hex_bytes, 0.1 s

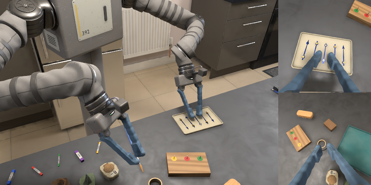R -11 515 405, 53 79 -31, -50 0 -86, 14. L 220 628 701, 20 80 -56, -94 0 -33, 17. Camera 650, 0 60 80, 100 0 0

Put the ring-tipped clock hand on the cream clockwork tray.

800800800800800800E2680A7FE7F0800800800DD2
